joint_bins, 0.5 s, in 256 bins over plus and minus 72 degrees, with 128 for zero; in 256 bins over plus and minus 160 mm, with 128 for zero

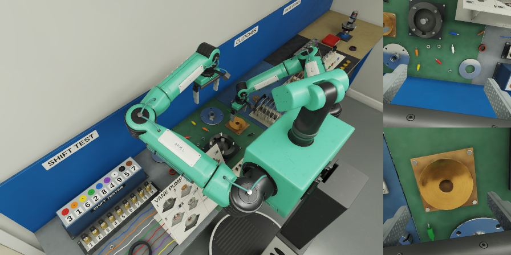R joints 87 57 -122 102 -99 57 -134, 526 -357 99, -1 1 -100, -4 100 1, 110. L joints 107 15 -82 97 -73 99 -95, 501 -31 505, 0 0 -100, 0 100 0, 110. Torso joints 836. Base. Camera -68 572 1273, 47 -42 -77, -69 -73 -2

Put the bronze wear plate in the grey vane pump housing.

121 125 128 123 125 123 128 255 128 128 128 128 128 128 128 255 129 128 128 128
